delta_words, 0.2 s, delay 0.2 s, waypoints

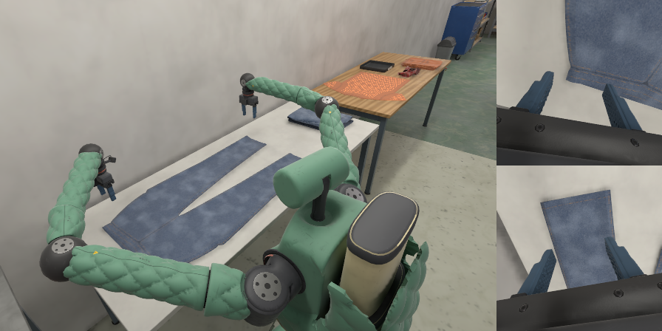R -27 746 1666, 1 100 -1, 78 -1 -62, 68. L -654 798 1000, 0 100 0, 82 -1 -57, 68. Base. Camera 955, -3 56 83, 100 5 0

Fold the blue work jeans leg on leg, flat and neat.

R left 39 down 96 away 42 tipaway 1 ccw 3 close 5 L left 7 down 72 away 6 cw 4 close 5 B500500500
